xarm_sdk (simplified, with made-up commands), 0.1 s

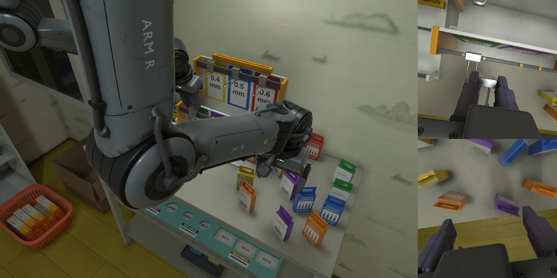R 374 -226 191, 13 3 -99, 26 -97 0, 94. L 406 151 228, 31 6 -95, 25 -97 2, 25. Base. Camera -98 -459 753, 52 55 -65, 72 -69 -1
right.set_servo_cartesian([373.5, -226.0, 191.4, 179.9, -7.8, 14.9])
right.set_gripper_position(850)
left.set_servo_cartesian([406.4, 150.7, 228.0, 178.5, -18.5, 14.8])
left.set_gripper_position(224)
base.move(0.0, 0.0, 0.0)

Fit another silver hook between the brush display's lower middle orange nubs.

right.set_servo_cartesian([373.7, -226.1, 191.2, 180.0, -7.8, 14.9])
left.set_servo_cartesian([431.7, 104.8, 225.9, 179.1, -20.5, 14.6])
left.set_gripper_position(180)
